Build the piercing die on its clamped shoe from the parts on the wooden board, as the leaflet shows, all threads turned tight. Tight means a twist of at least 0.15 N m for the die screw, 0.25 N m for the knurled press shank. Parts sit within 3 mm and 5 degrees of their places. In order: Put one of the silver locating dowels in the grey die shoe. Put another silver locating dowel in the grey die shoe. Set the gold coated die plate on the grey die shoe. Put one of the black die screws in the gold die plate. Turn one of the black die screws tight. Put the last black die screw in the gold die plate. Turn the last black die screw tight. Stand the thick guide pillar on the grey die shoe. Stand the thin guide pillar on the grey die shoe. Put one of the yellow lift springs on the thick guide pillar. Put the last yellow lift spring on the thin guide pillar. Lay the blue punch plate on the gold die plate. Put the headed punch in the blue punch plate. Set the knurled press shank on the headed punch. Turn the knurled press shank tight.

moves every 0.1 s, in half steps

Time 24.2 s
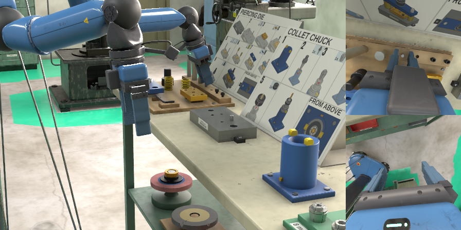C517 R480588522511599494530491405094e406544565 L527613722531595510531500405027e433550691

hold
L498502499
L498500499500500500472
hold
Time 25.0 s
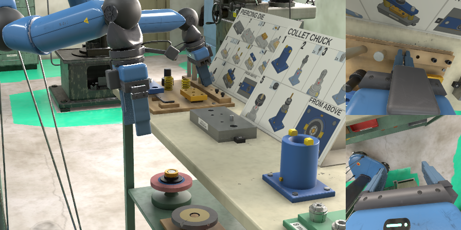C517 R480588522511599494530491405094e406544565 L527613722531595510531500405008e433550691

hold
hold
L500480500
L499462497
L500452486499504502500
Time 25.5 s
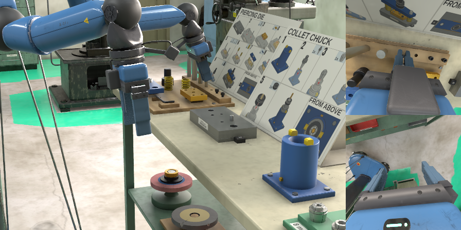C517 R480588522511599494530491405094e406544565 L527608721531595510531500405008e432550691

L501452465499510502500
L502462435500516500500
L500476407500522500500
L502488394500526500500
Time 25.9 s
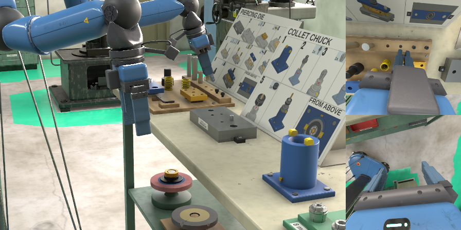C517 R480588522511599494530491405094e406544565 L527601705531595506518500402008e430551688

L501496391500526500500
L501502391498526499500
L500506393498528499500
L500506393498528499500
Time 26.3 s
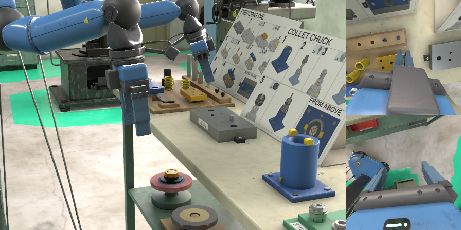C517 R480588522511599494530491405094e406544565 L527601681532595500497501400008e428551684

L501506391500526500500
L501506391499526502500
L500506393497526501500
L500504400498524499500
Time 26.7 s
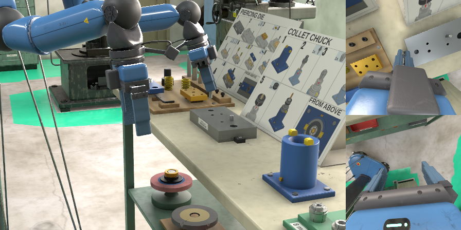C517 R480588522511599494530491405094e406544565 L527603657531595493478500403008e430551681

L501504410500522500500
L499506423500520500500
L499506435498516499500
L500508448497512501500
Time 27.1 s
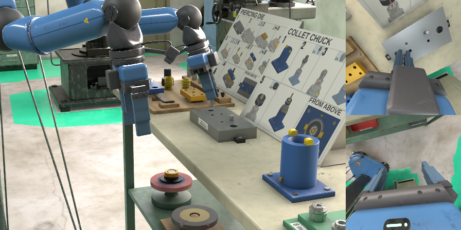C517 R480588522511599494530491405094e406544565 L526604640530595489465500406008e434550677

L500508460500510500500
L498508473500508500500
L500510486
hold
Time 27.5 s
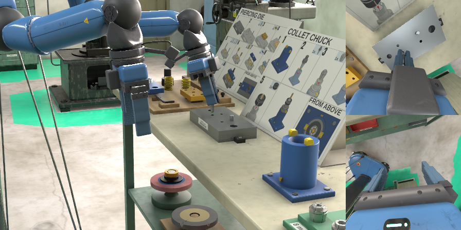C517 R480588522511599494530491405094e406544565 L526606635529595488460500408008e436549675

L499500497
hold
L500500500500502500500
hold
hold
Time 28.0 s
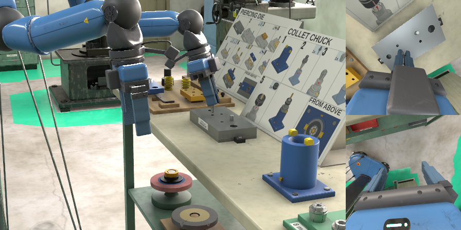C517 R480588522511599494530491405094e406544565 L526607635529595487460500409008e436549675

hold
L499502502
L498504503
L496506502
L497506501
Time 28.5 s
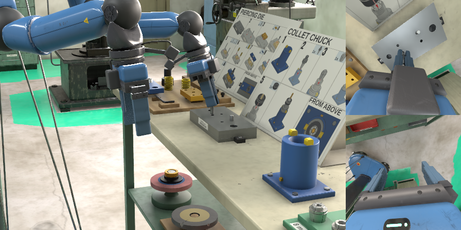C517 R480588522511599494530491405094e406544565 L526608635529595487460500408008e436549675

L500506500
L503506499
L503506499
L500508500
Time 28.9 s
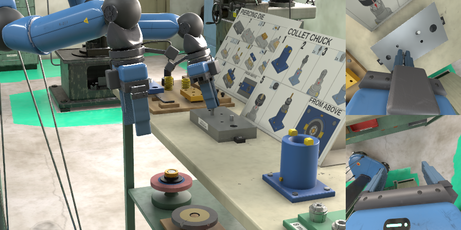C517 R480588522511599494530491405094e406544565 L526609635529595487460500409008e436549675

L499514502
L499516502
L499514502
L499510502
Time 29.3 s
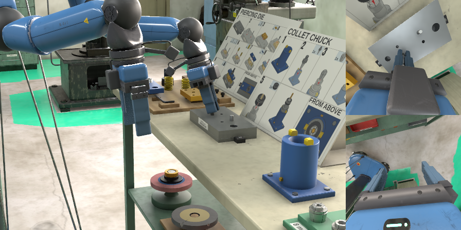C517 R480588522511599494530491405094e406544565 L526612635529595487460500409008e436549675

hold
hold
L500502500500500500511
hold
hold
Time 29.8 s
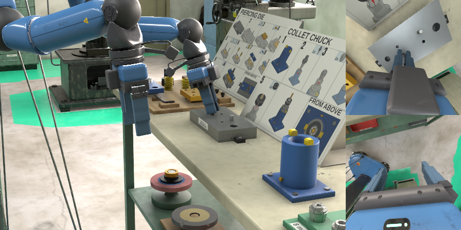C517 R480588522511599494530491405094e406544565 L526613635530595487460500408018e436549675

L500500500
L500498500
hold
hold
hold
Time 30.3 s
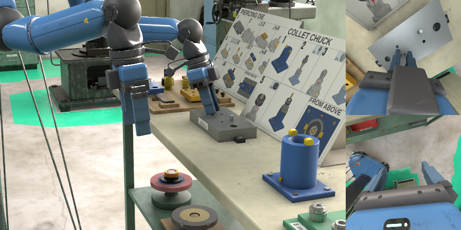C517 R480588522511599494530491405094e406544565 L526613635530595487460500409019e436549675

L499478502
L497458508502502501540
L491456537504514505540
L484464568509528508540
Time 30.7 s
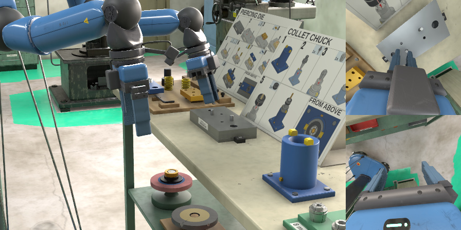C517 R480588522511599495530491405094e406544565 L525605641526596487453501412028e435549676

L480478587511536509540
L479492596511540512539
L477502599513542513500
L478506597514542511500
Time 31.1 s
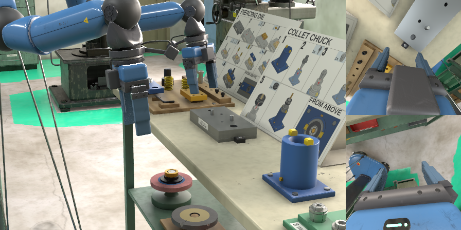C517 R480587522511599494530491405094e406544565 L520603662515598489428503431074e433550681

L477510599514540511500
L478510597514540511500
L480510590512536510500
L482512579511532509500
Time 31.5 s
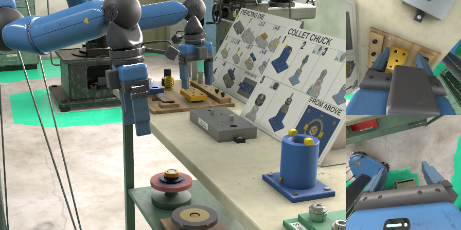C517 R480588522511599495530491405094e406544565 L516605682505600495411502454074e433550684

L487514565511526509500
L489514550507520507500
L494512532505512503500
L496510517503506502500
